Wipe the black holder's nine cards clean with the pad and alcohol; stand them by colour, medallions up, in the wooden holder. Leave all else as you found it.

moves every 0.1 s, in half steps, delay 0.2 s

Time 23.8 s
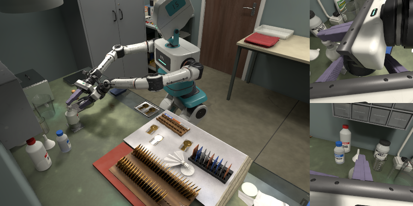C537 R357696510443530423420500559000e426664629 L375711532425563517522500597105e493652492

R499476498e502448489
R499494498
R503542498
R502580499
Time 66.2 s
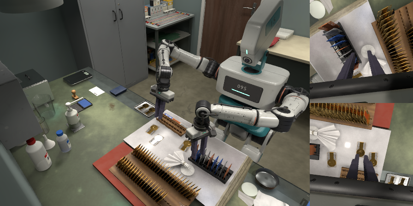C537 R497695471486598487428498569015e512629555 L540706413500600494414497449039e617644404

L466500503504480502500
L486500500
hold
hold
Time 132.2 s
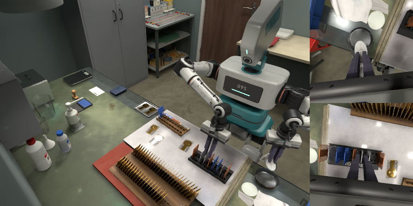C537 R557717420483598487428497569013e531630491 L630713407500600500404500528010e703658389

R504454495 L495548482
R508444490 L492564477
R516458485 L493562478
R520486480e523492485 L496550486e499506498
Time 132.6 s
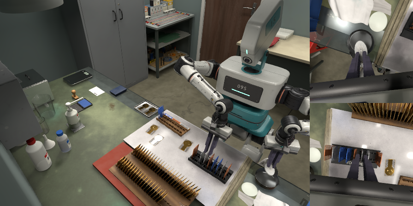C537 R557710420484598487428497569013e532628492 L630721404500600501404500528010e703660389

R518502483 L497538492
L498532494
R502502499499500498500 L501528497
L499520498
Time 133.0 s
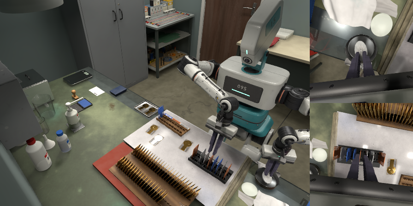C537 R561706416483598487428497569013e536626490 L629732401500600500404500528010e703662389

L500512500
hold
hold
R501508497 L500482500
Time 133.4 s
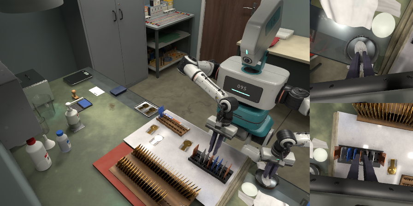C537 R561706416484598487428498569013e536626490 L629735401500600500404500528010e703663389

R502516496 L500460500
R503526498 L500448500
R500534500 L500450500
R497532502 L500470500
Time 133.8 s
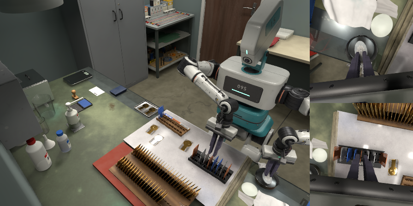C537 R561709416484598487428498569013e536627489 L629730401499600500404499528010e703662389

R495522503
R497510502
hold
hold
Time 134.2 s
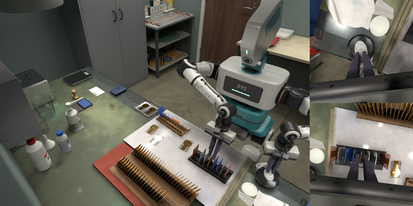C537 R561715416484598487428498569013e535630488 L629724401500600500404500528010e703661389

R501500502500500500487
hold
hold
hold
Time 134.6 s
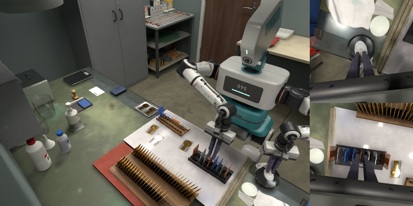C537 R561715416484598487428498569013e535630488 L629725401500600500404500528010e703661389

hold
hold
hold
R500488500 L494484502502502506500
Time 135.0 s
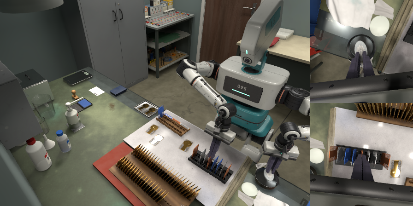C537 R561715416484598487428498569001e535630488 L629725401500600500404500528010e703661389

R499470498 L485464503507504514500
R501446497e507472510 L473440503512508526500
R502426499 L463420503517512537500
R500412500497500499500 L455410504519514543500
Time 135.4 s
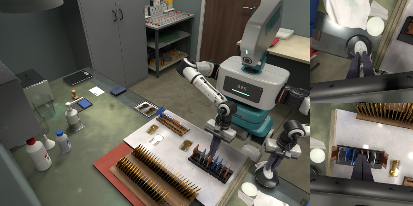C537 R561710416484598487428498569001e535629489 L626719401492600504405491530010e705660390

R494410506496500498500 L446412505521514546500
R477424520494496492500 L427428505522514548500
R461444535492494488500e452484568 L410450505520514549500
R447462550488492486500e437494590 L395468505522514551500
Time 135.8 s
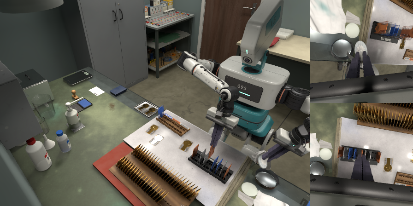C537 R560691417486598484428501569001e535622493 L615700402462590521417457536010e713658395

R438470558487490484500e429510602 L390476504523516549500
R436474562487490484500e433524605 L389480502523516549500
R438476558487490484500e445530601 L389482502522514551500
R450480548491492487500e462526580 L396482502520512549500e442532474
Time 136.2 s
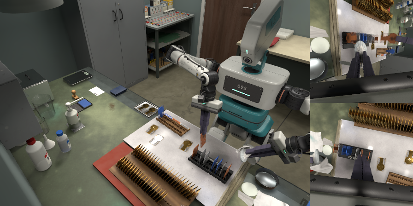C537 R548683428498597475424515563001e522621512 L593693403436565541444424534010e709660393

R466486535494494492500 L405482501520512544500
R481492518498498497500 L429488501515508533500
L453494502510504522500
L478496503505502511500
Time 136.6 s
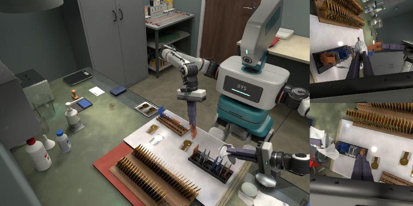C537 R538679438508594468422526557001e513627530 L571689403424533555477406525010e696668387

L494498502
hold
hold
hold
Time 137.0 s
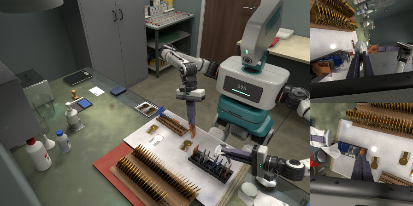C537 R537679438508594468422526558001e513627531 L566688403422526557484404522010e691672385

hold
hold
hold
hold
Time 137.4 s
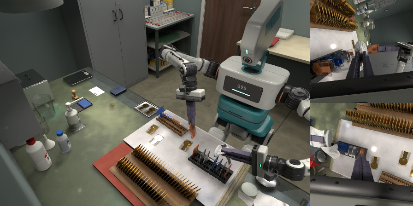C537 R537679438508595468422526558001e513627531 L566688403422526557484404522010e691672385

hold
L489500519e493512500
L477500542e486522500
L463498563e476516497
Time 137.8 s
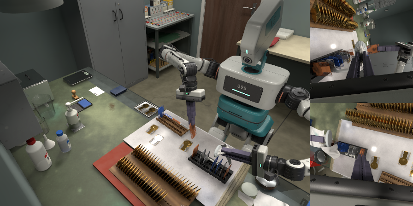C537 R537679438508595468422526558001e513627531 L566688403422526557484404522010e691672385

L454496579e468502492
L451498585
L453498584
L455500573
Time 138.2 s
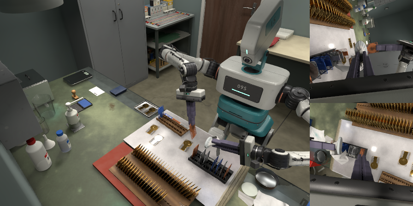C537 R537679438508595468422526558001e513627531 L557688418422526557484404522010e686675385

L458504556
L468506538
L477506520
L479504504
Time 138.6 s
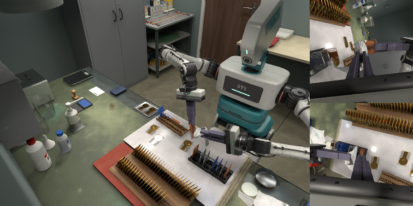C537 R537679438507595468422526558001e513627531 L548688433422526558484404522010e675675383

L478502500
L501502519e496486498
L520502537
L510498522
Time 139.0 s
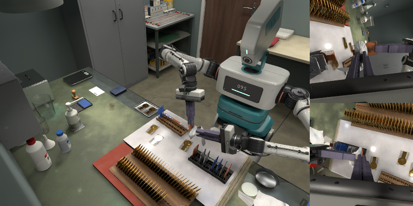C537 R536679438506595469423524558001e513627531 L544689435422526557484404522010e670675383

L485496488
L468492471
L470492469
L492498496
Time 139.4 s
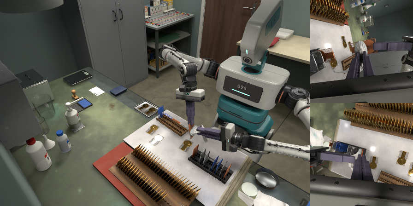C537 R536679438506595469422524558001e513627531 L544688436422526558484404522010e671673382

L513508523
L527512540
L525512538
R506496494 L506504513
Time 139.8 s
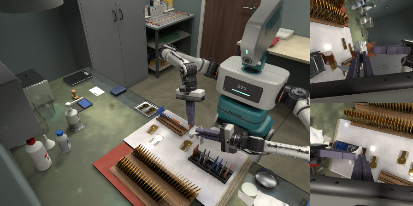C537 R537679439506595470422524558001e513627531 L544688435422525557485404522010e670674383

L483496485
L467494469
L470494469
L492498496e490492499
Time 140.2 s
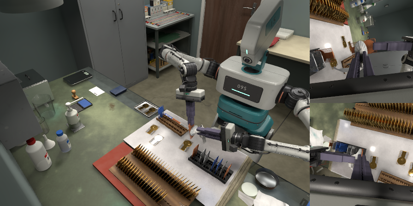C537 R537679438506595469422524558001e513627531 L544688436422526558485404522010e671674383

L513506523e511488498
L527510540e518488498
L525512538
L506504513
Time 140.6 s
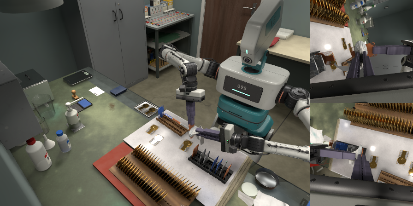C537 R537679439506595470422524558001e513627531 L544688436422525557484404522010e670674383

L486498486
L496494472
L519492468
L543492452
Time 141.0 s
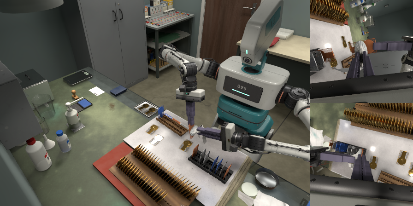C537 R537679438506595469422524558001e513627531 L545688436422526558484404522010e671673382

R500500500499500498500 L552494437
L551500425e552506509
L546504421e544502509
L545504420e539498508
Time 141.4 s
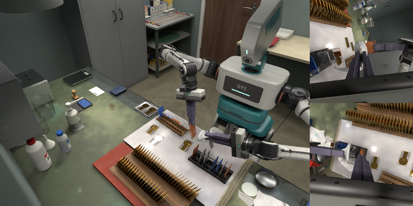C537 R538679438508594468422526558001e513627531 L554687424422526557484404522010e680675383

L543504424
L536504438
L525502457
L512502478
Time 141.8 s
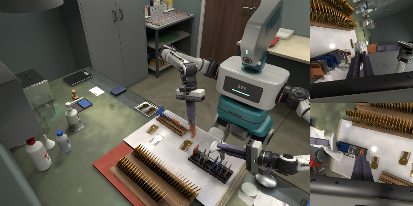C537 R537679438508594468423526558001e512627531 L564688407422526557484404522010e689675385

L503502493
hold
hold
hold
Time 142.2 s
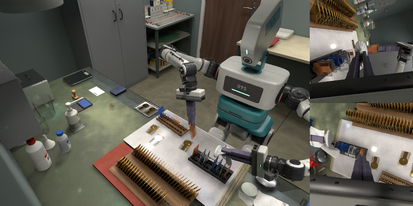C537 R537679438508594468423526558001e512627531 L566688403422526557484404522010e691675386

hold
hold
hold
hold
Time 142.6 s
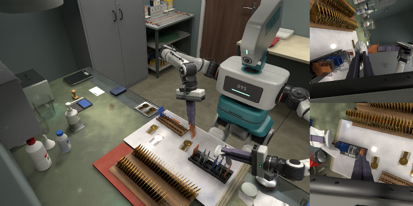C537 R537679438508594468423526558001e513627531 L566688403422526557484404522010e691675386

hold
hold
hold
hold
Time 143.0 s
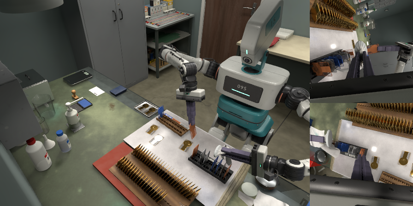C537 R537679438508594468422526558001e513627531 L566688403422526557484404522010e691675386

hold
hold
hold
hold
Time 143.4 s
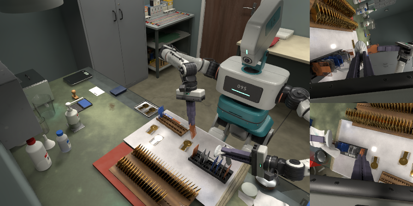C537 R537679438508594468422526558001e513627531 L566688403422526557484404522010e691675386

R493504522501502502500 L514496486493500493500
R484508544505504504500 L531490470485500481500
R474510570506506506500 L547482455477500469500
R469514588507506507500 L559480441472500461500
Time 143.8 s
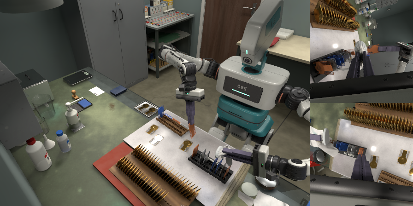C537 R536680441507595469423525559001e512627533 L568688401423531556480405525010e691674386

R466516597507508507500e496512582 L565478435468500456500
R464516598508510509500e501514581 L566478437470502458500
R464516598508508509500e503522580 L554482447475502466500
R466518597510508508500e505528576 L538488463481500474500
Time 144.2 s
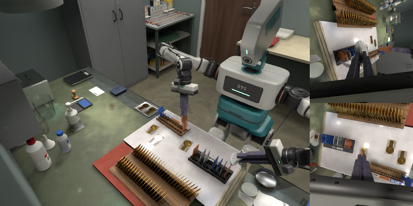C537 R529683460500596473425518564001e511630548 L581683388437563546455422544010e691663385

R466516597510508508500e508532574 L519492482488500486500
R465516595508508509500e513536573 L507498496
R465516595508510509500
R466516594510510508500
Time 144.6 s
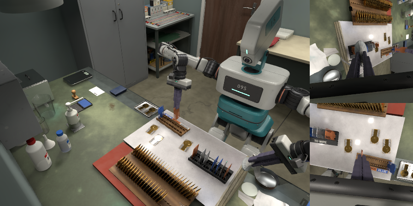C537 R522686482492597479429509569001e512636565 L589680382448577538444436553010e688656384

R473512578509506506500
R479508555506504506500
R489504527
R496500508
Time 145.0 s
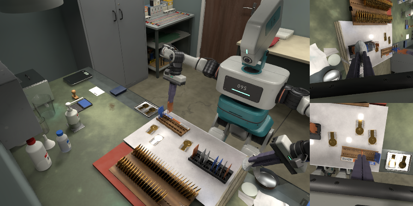C537 R515690500486598485432502574001e516646580 L589680382448577538444436553010e688656384

hold
hold
hold
hold
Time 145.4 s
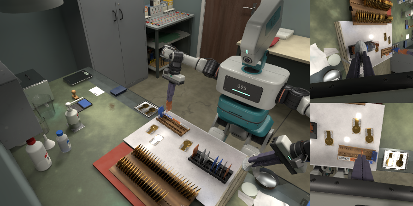C537 R514690503485598486433500574001e517648583 L589681382448577538444436553010e688656384

R502516499
R500536500
R500560500
R500576500
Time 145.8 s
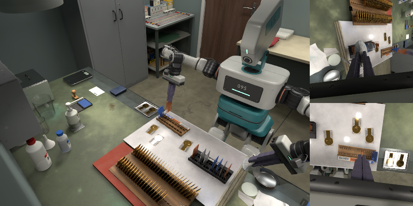C537 R515692502485598486433500574001e517648583 L589681382448577538444436553010e688656384

R501572502
R501556502
R500542500
R500532500
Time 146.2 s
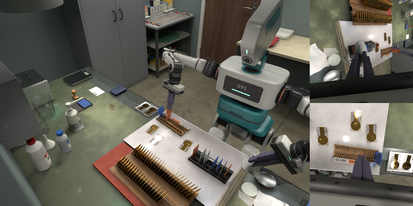C537 R514707503485598486433500574001e518654585 L589681382448577538444436553010e688656384

R500524500
R500516500
R502508499
hold
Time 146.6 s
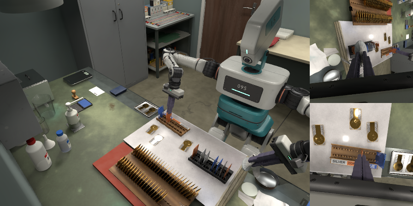C537 R514714503485598486433500574001e518656586 L589681382448577538444436553010e688656384

hold
R500500500500500500512
hold
hold
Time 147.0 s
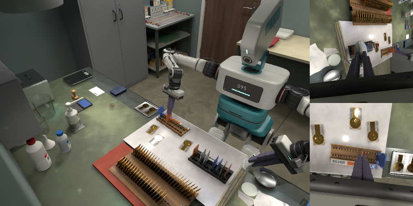C537 R514715503484598486433500574001e518656586 L589681382448577538444436553010e688656384

hold
hold
hold
R500496500
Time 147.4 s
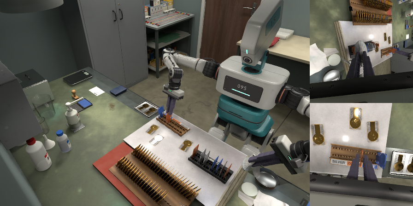C537 R514715503484598486433500574013e518656586 L589681382448577538444436553010e688656384

R500478500
R502458496
R512452478
R523456456e476450449
